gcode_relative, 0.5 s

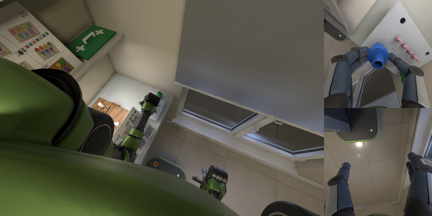R 152 -219 70, 11 0 -99, 99 0 11, 126, tips 0 -75 146, 12 74 147, -12 74 147. L 467 285 145, 0 0 -100, 77 63 0, 42, tips 0 31 145, 12 -28 146, -12 -29 146. Base. Head 25 62. Camera 90 28 991, 43 20 -88, 42 -91 0

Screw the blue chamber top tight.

T1 G91 G1 X-0.4 Y0.5 Z0.2
T2 G91 G1 X0.0 Y0.6 Z-1.0 A-0.1 B0.4 C10.7 S26.4
T2 M100 (index) 0.0 -1.0 0.7
